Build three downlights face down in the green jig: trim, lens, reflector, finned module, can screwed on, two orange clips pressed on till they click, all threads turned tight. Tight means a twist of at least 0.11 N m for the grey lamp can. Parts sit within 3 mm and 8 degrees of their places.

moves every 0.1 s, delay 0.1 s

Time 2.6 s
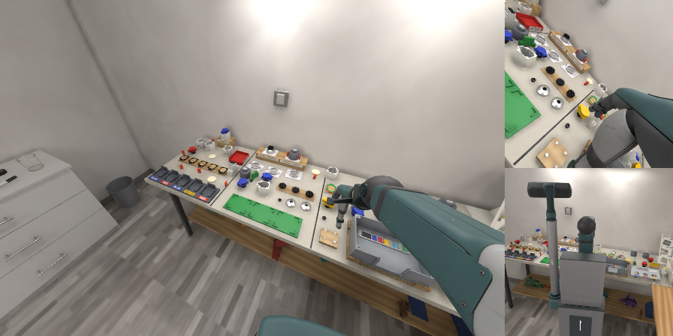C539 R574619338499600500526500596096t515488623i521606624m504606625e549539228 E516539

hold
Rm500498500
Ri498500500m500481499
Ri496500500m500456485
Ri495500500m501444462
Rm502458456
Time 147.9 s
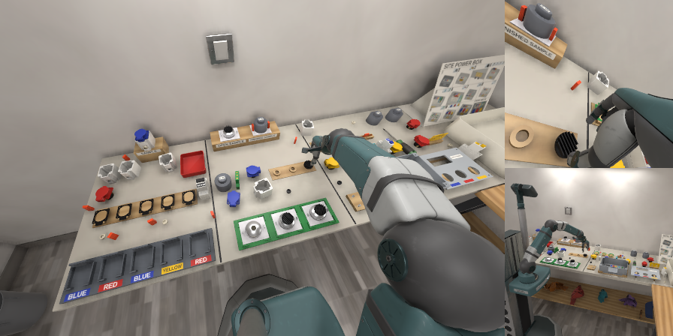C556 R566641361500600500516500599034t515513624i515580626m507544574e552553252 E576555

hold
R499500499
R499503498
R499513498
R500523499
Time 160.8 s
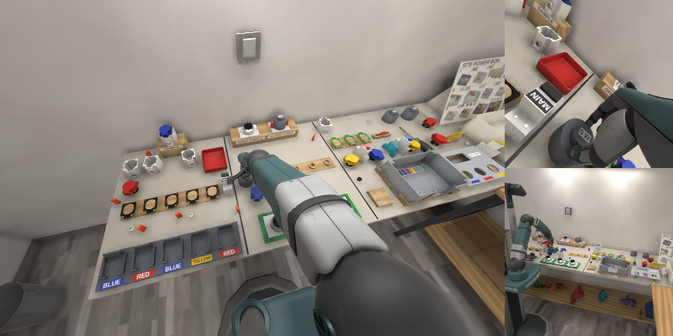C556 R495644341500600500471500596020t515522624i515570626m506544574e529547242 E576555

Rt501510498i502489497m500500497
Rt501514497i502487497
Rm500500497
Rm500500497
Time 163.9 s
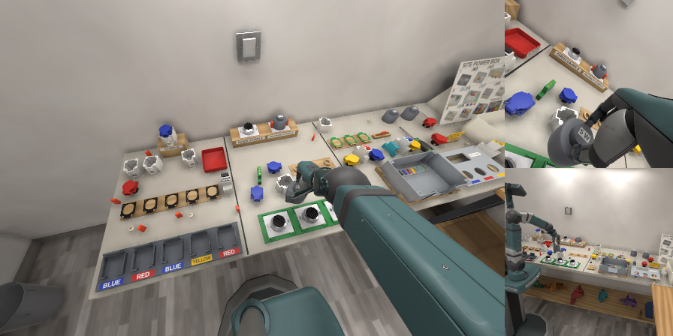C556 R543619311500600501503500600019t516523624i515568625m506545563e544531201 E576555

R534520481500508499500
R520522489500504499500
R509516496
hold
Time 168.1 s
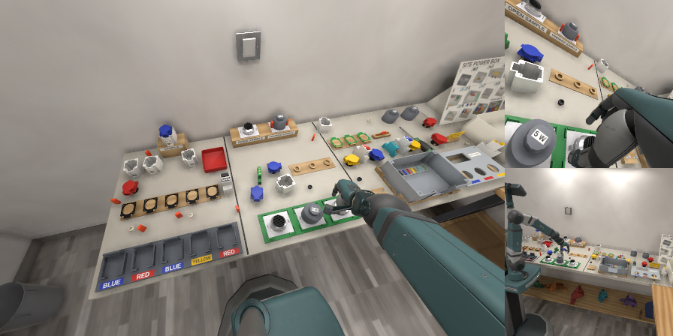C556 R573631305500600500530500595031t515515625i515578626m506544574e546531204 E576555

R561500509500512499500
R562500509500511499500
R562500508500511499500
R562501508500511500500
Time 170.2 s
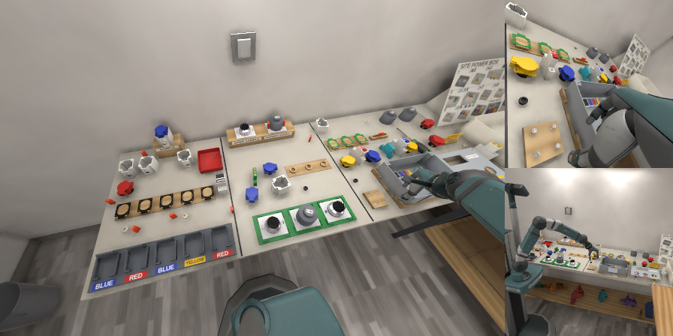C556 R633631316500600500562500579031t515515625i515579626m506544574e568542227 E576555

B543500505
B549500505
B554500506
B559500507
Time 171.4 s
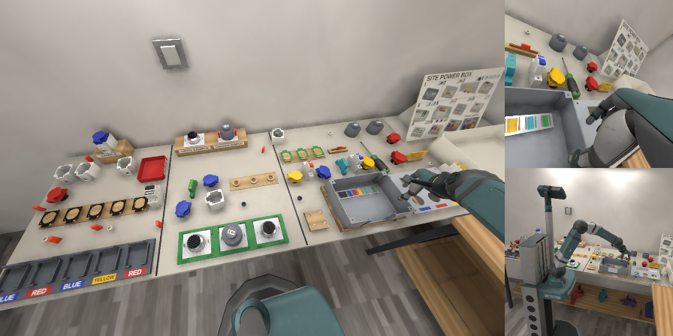C556 R633631316500600500562500579031t515515625i515579626m506544574e565542226 E576555

B577501508
B575500507
B573501508
B571501508
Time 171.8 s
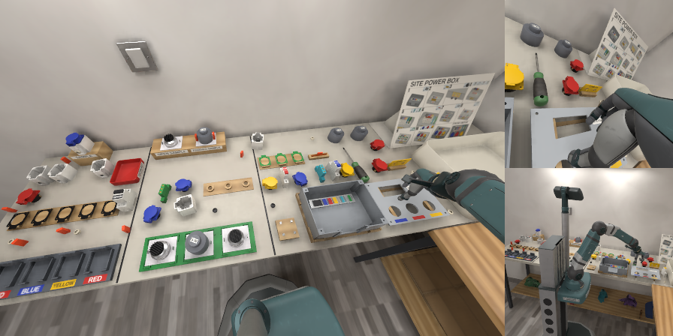C556 R633631316500600500562500579031t515515625i515579626m506544574e565542227 E576555

B568501508
B564500505
B560500506
B555500506
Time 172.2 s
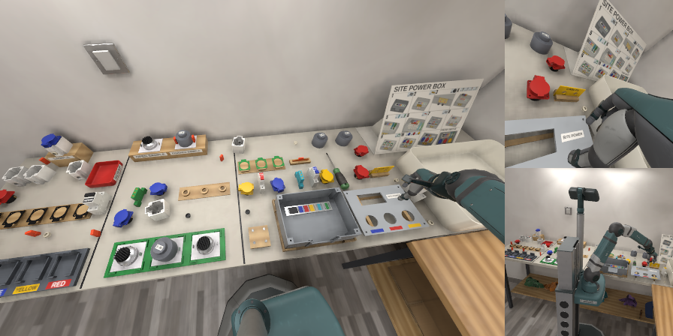C556 R633631316500600500562500579031t515515625i515579626m506544574e566542227 E576555

B550500507
B544500505
B537500505
B531500504
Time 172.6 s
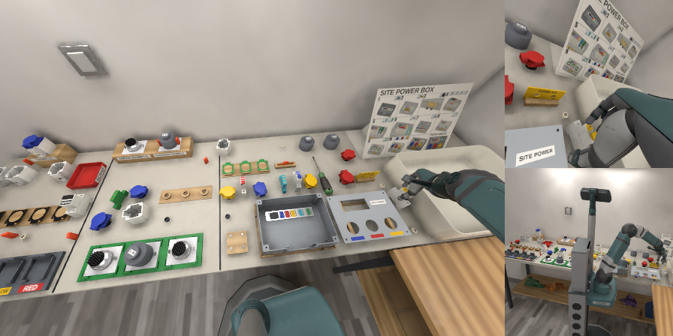C556 R633631316500600500562500579031t515515625i515579626m506544574e567542227 E576555

B524500503
B518500502
B511500502
B504500502
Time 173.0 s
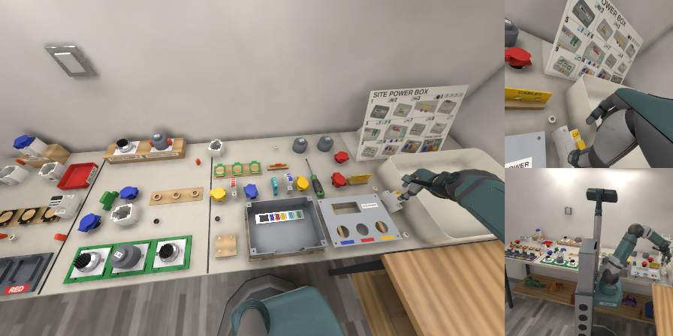C556 R633631316500600500562500579031t515515625i515579626m506544574e568542227 E576555

B500500509
B499500522
B500500538
R499500501 B500500551
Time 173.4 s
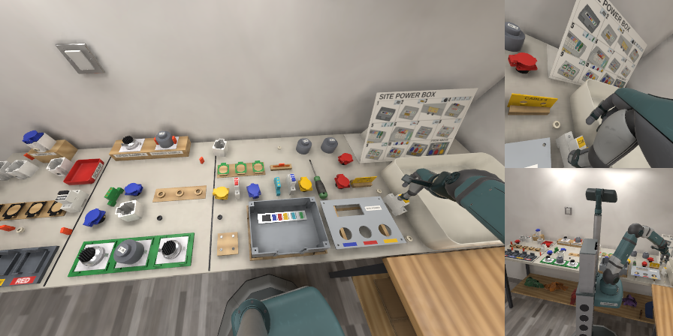C556 R633631316500600500562500579031t515515625i515579626m506544574e569542227 E576555

B500500562
B500500570
R500500500 B500500576
B500500579
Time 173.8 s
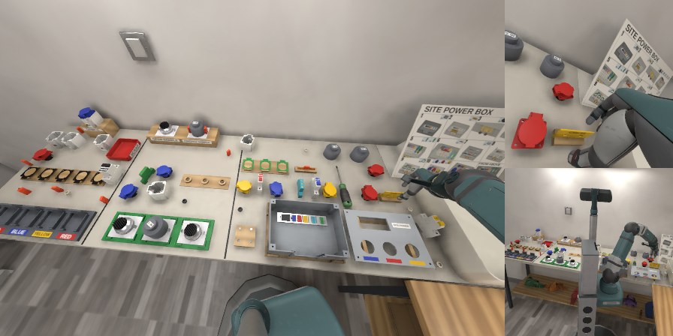C556 R633631316500600500562500579031t515515625i515579626m506544574e570542226 E576555

B500500579
B500500575
R500500500 B500500569
B500500560
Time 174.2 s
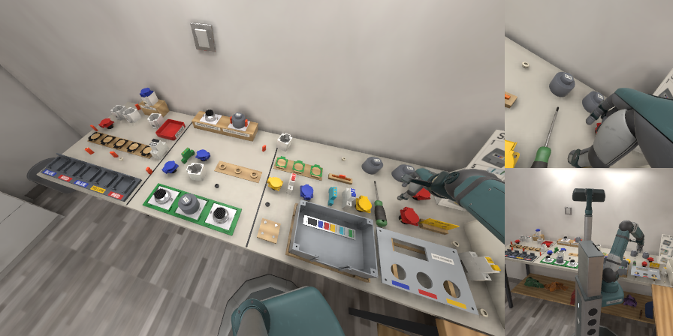C556 R633631316500600500562500579031t515515625i515579626m506544574e570542227 E576555

B500500549
B500500537
R500500499 B500500523
R501500499
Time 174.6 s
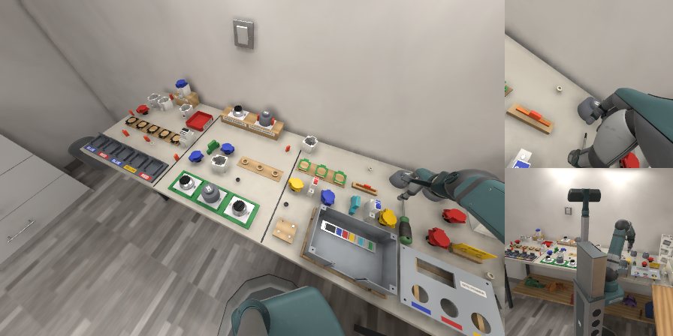C556 R633631316500600500562500579031t515515625i515579626m506544574e569542227 E576555

hold
hold
hold
R511500508
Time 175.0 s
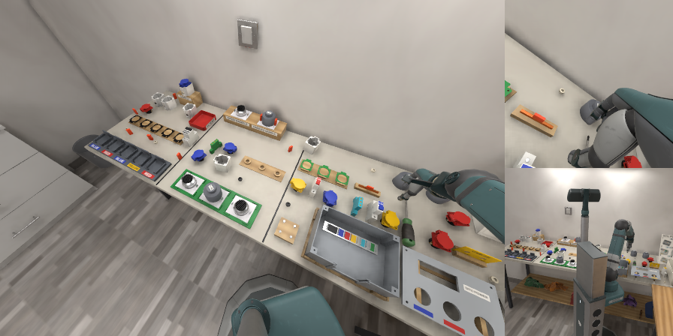C556 R633631316500600500562500579031t515515625i515579626m506544574e569542228 E576555

R523500518500501500500
R536500528500502500500
R542500533500502500500
R546500535500502500500
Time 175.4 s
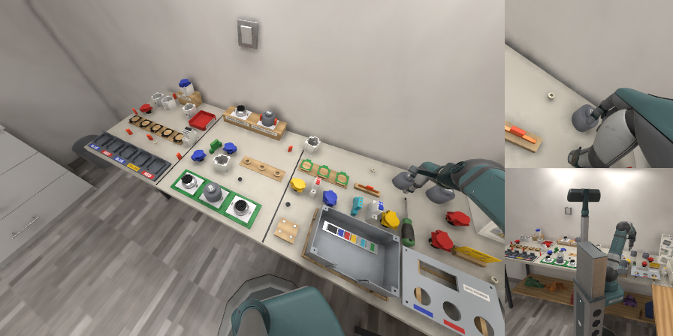C556 R643631324500600500563500578031t515515625i515579626m506544574e574547233 E576555

R545501534500502500500
R536500528
R526499521501501499500
R514499511
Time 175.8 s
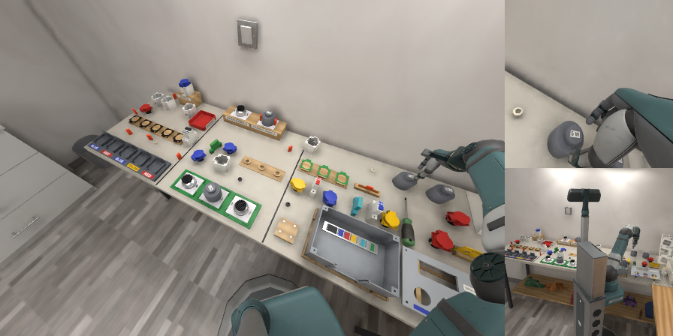C556 R659631337499600499565501576031t515515625i515579626m506544574e586563246 E576555

hold
hold
hold
hold
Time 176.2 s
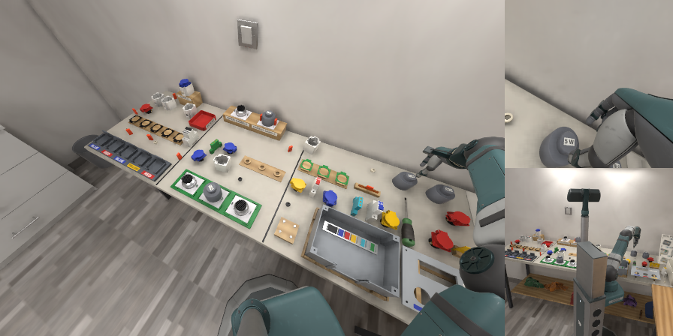C556 R662631339500600500565500576031t515515625i515579626m506544574e589567248 E576555

hold
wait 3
R501503500
R502509501
R502517501
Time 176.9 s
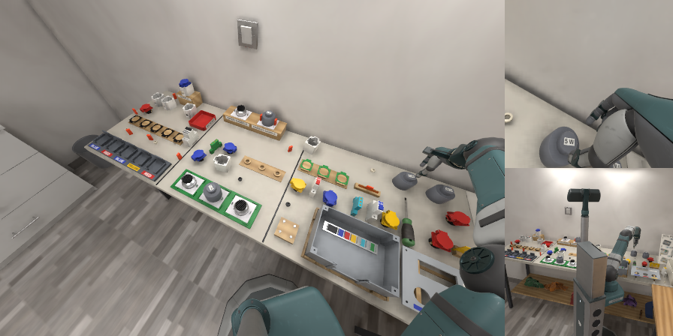C556 R662633339500600500565500576031t515515625i515579626m506544574e589568248 E576555

R501523500
R500524499
R500520500
R500514500
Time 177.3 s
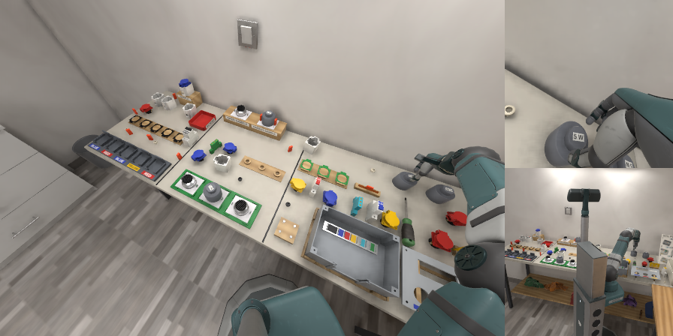C556 R662641339500600500565500576031t515515625i515579626m506544574e590569249 E576555

R499510500
R500505500
R500502500
hold
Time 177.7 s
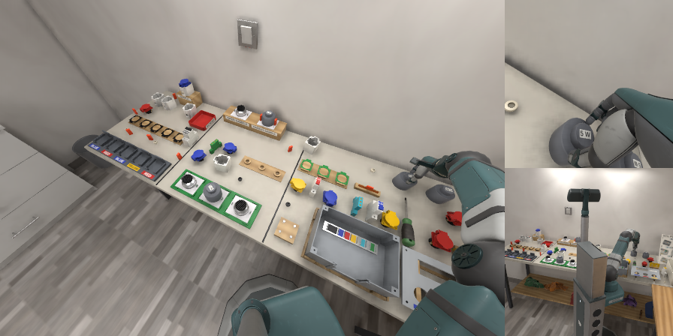C556 R662644339500600500565500576031t515515625i515579626m506544574e590571250 E576555

Rt500505500i500495500
hold
Rt500505500i500494500
Rt500505500i500494500
Rt500504500i500494500
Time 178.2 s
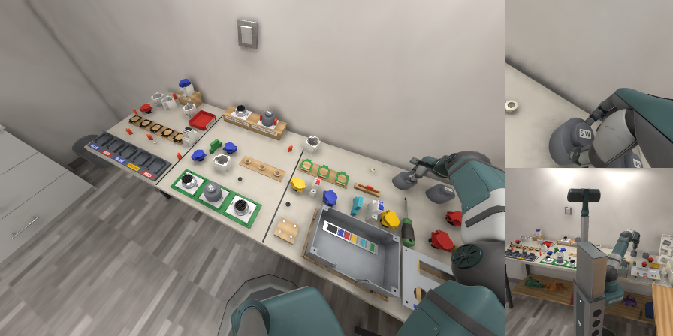C556 R662644339500600500565500576024t515519625i515574626m506544574e590571250 E576555

Rt500504500i500494500
Rt500501500i500498500
Rt500505499i500494499
Rt500511497i501489497m500500497
Rt501514497i502486496
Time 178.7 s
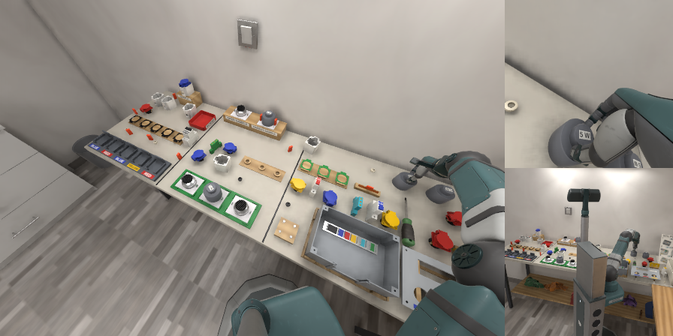C556 R662644339500600500565500576020t515522625i515570626m506544574e590571250 E576555

Rm500500497
Rt501515497i502486497m500500497
Rm500500497
Rm500500497
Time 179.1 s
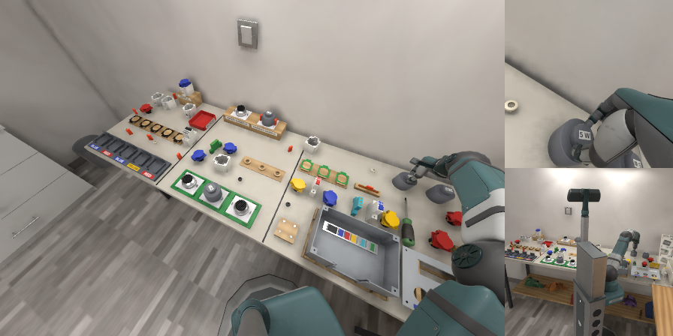C556 R662644339500600500565500576018t515523624i515568626m506544570e590571250 E576555

hold
R500498500t501514497m500500497
R500486500
R500471500
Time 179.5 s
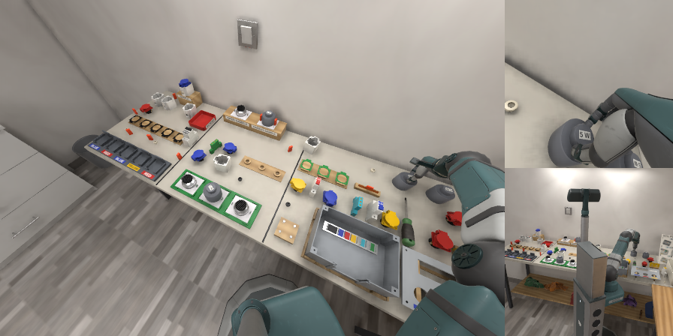C556 R662644339500600500565500576018t515523624i515569626m506544567e590570250 E576555

R498455499m500500497
R493448498
R478454496500498500500
R460466493500496500500
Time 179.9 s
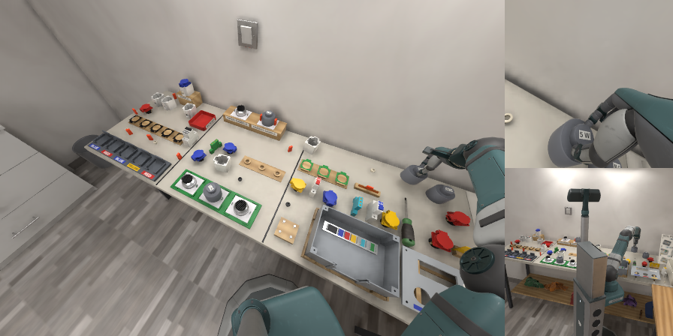C556 R661629339500600500565500576018t515523624i515569626m507544564e588566247 E576555

R447481491500494500500
R442491490500493500500
R440498490499493500500
R440500489499493501500
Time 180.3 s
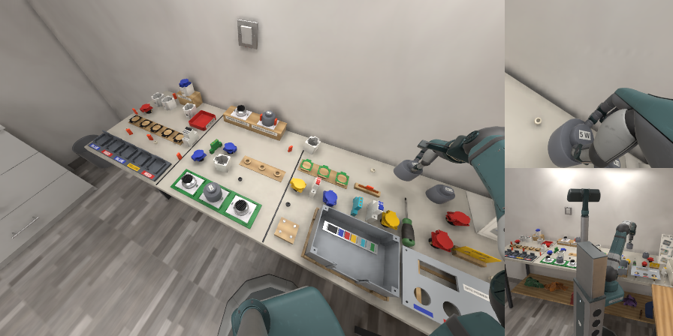C556 R642619335501600501559499581018t515523624i515569626m507544563e576551239 E576555

R440500490499493501500
R440500490500492501500
R439500491500491500500
R439500491500491500500
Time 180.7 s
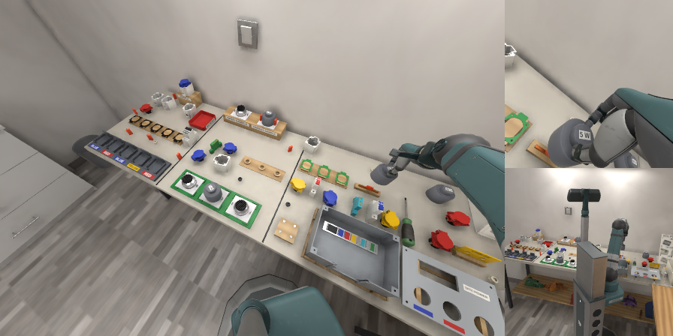C556 R618619331500600500550499586018t515523624i515569626m507544563e564541230 E576555

R439500491499490501500
R438499491499490501500
R438499491499489501500
R438499491500489501500
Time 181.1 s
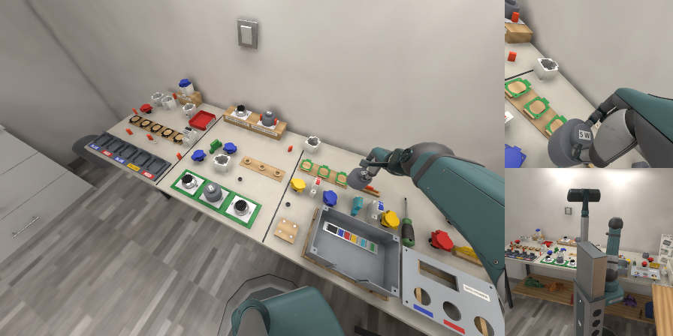C556 R594619326501600500538500593018t515523624i515568626m507544563e554536221 E576555

R438500491500489501500
R437500491500488501500
R437500491500487501500
R437499491500487501500
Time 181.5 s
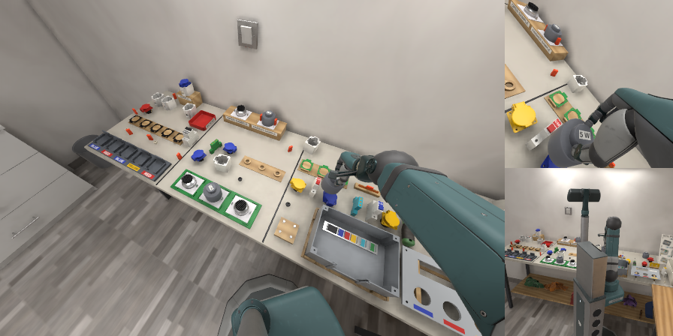C556 R570619322500600500523499597018t515523624i515568626m507544563e548533213 E576555

R437499491499487501500
R437499490499486501500
R437500490500486500500
R436500490500486501500
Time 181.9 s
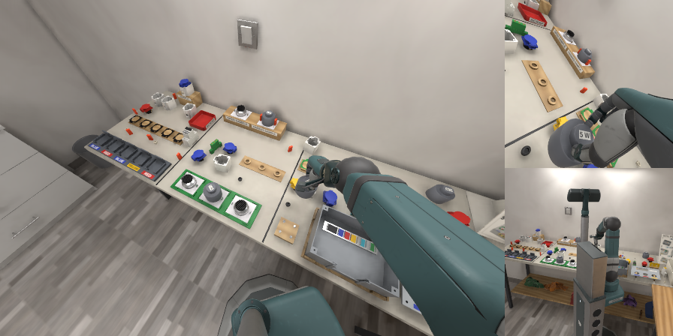C556 R546619317500600500504500600018t515523624i515568626m507544563e544532207 E576555

R436500491500486501500
R436499491500485501500
R436499490500485500500
R436500490499486501500
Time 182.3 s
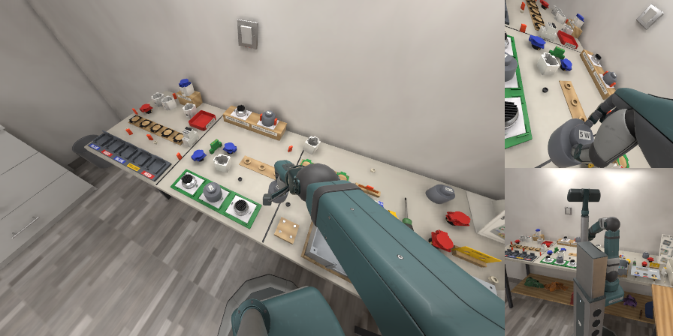C556 R521620313500600501484500599018t515523624i515568626m507544563e542531205 E576555

R438506490499486501500
R444512491500488501500
R459519493500491501500
R475522496500495501500
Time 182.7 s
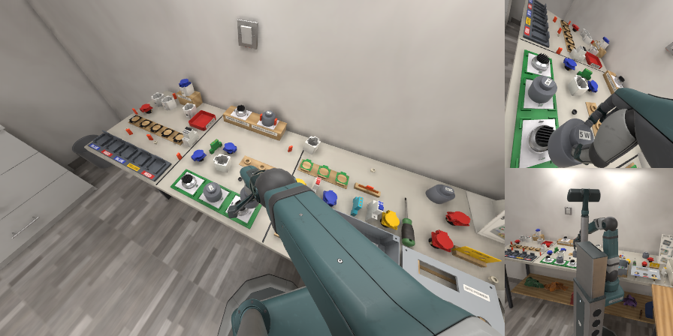C556 R498622309501600500465500594018t515523624i515568626m507544563e539532207 E576555

R488515498
R495506499
hold
hold
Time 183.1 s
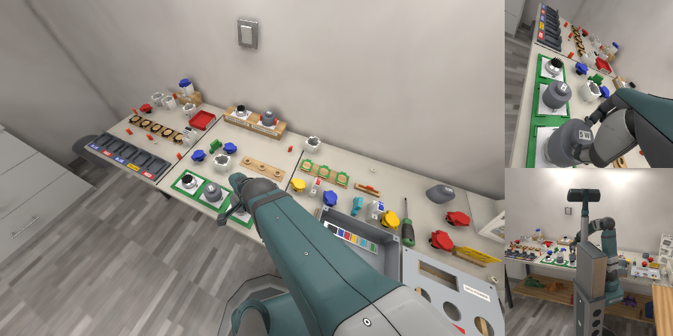C556 R492628307500600500461500592018t515523624i515568626m507544563e537533211 E576555

hold
R500499500
hold
R500499501
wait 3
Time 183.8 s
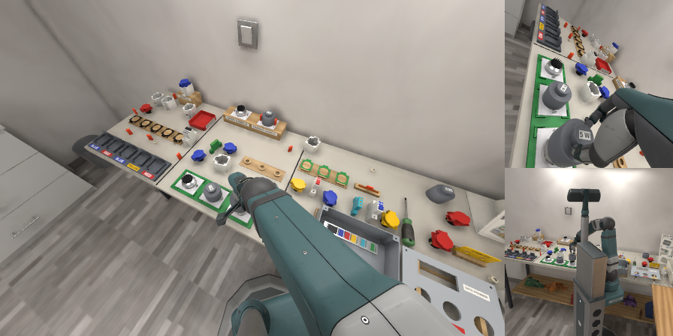C556 R492628308500600500461500592018t515523624i515568626m507544563e537533211 E576555

R501512501
R501524503
R501528503
R501523502500500500500
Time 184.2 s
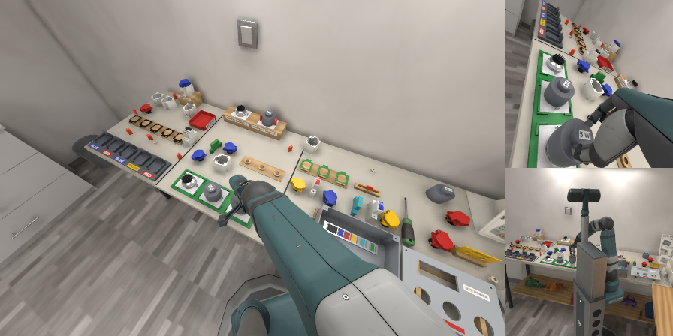C556 R492634308500600500461500592018t515523624i515569626m507544563e536533214 E576555

R501517500
R500512500
hold
hold
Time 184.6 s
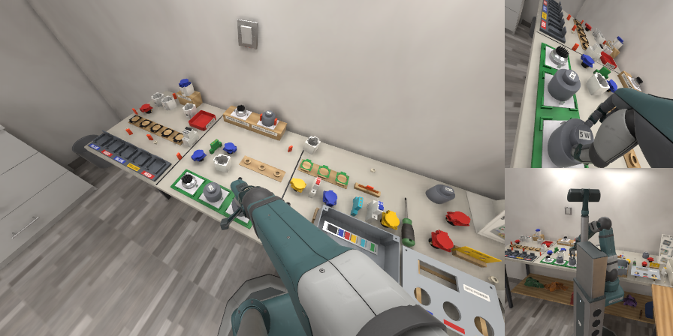C556 R492641309500600500462500592018t515523624i515568626m507544563e534535218 E576555

hold
R500500500t501507499i501493499m500501500
Rt500499500i500499500m500501500
Rt500498500i500502500m500499500
Rt500496500i500504500m500499500
Rt500491500i500510500m500499503
Rm500500506
Rt500496500i500505500m500499507
